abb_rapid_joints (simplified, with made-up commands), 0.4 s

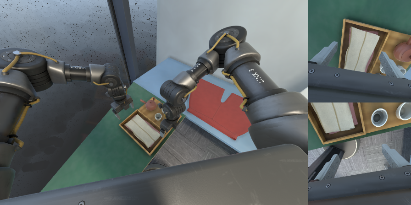R joints 98 13 -120 132 -63 -13 -15, 350 -133 171, 0 0 -100, 63 -77 0, 100. L joints 94 13 -113 98 -67 1 34, 504 110 172, 0 0 -100, 64 -77 0, 100. Torso joints 824. Base. Camera 124 -12 732, 60 -10 -79, -16 -99 0
T_ROB_R: MoveAbsJ [97.8,12.7,-120.4,132.0,-63.0,-12.7,-15.1], v10, fine, tool0;
T_ROB_R: g_MoveTo 99.7;
T_ROB_L: MoveAbsJ [94.4,13.3,-113.3,97.6,-67.2,1.3,33.5], v10, fine, tool0;
T_ROB_L: g_MoveTo 99.6;
Set_torso [824.1];
Set_base [0.0,0.0,0.0];

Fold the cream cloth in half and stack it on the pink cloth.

Stop;
